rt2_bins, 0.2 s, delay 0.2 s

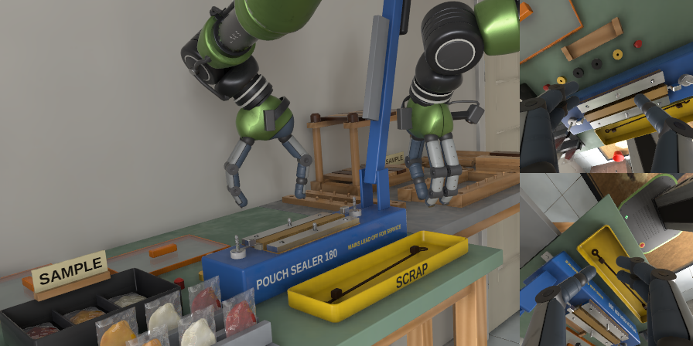R 333 -146 102, 0 0 -100, -87 50 0, 28, tips 0 -23 145, 12 22 146, -12 22 146. L 517 17 117, 0 2 -100, -50 -87 -2, 79, tips 0 49 146, 12 -47 147, -12 -46 146. Base. Camera -113 570 292, 75 -64 -17, -66 -75 -9

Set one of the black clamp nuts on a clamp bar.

0 128 128 128 128 128 128 197 128 128 128 128 128 128 128 128 128 132 129 127 130 127 155 166 128 122 128 128 133 128 128 133 128 128 128 128
